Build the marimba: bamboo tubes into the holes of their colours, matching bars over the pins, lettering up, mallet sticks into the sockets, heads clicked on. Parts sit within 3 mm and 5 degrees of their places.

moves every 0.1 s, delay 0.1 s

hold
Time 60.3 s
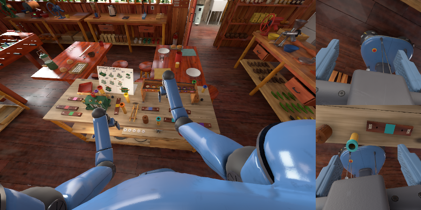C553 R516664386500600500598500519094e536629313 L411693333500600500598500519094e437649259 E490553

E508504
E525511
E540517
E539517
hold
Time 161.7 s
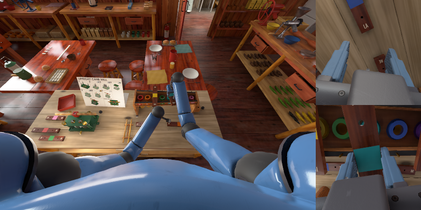C558 R526668384496598522598501517042e544635297 L495694339491597523553485584062e458650259 E500557

R499515516499510500500
R499518507500504500500
R500513501
hold
hold
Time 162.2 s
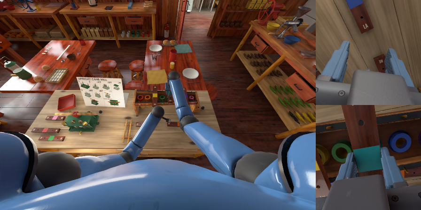C558 R525676392500598521600500502042e542630303 L495694339491597523553485584062e458650259 E500557

hold
R501503499500501500500
R503506499
R502507499
R501507499
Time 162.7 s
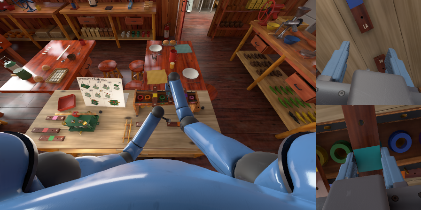C558 R525677392500598521600500501042e543631302 L495694339491597523553485584062e458650259 E500557

R500507499
R500507499
R500504500
hold
hold
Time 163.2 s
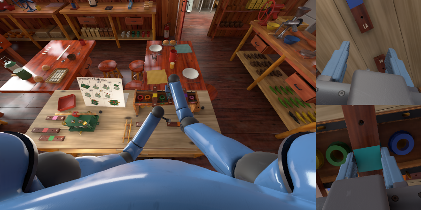C558 R526681392500598521600500501042e543631302 L495694339491597523553485584062e458650259 E500557

hold
R500501499
R500503499
R500505500
R500506500
R500505500
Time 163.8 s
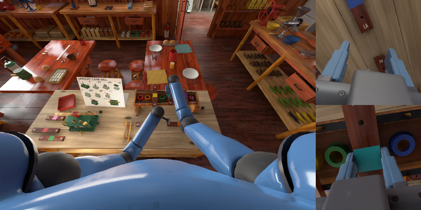C558 R526683392500598521600500501042e543631302 L495694339491597523553485584062e458650259 E500557

R500503500501500500512
hold
R500499499500500500500
hold
hold
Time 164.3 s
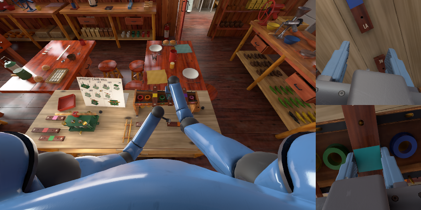C558 R526684392500598521600500501046e543631302 L495694339491597523553485584062e458650259 E500557

hold
R500499500
R500490500
R500481500500499500508
R503475499500495501500
R506475499500491501500
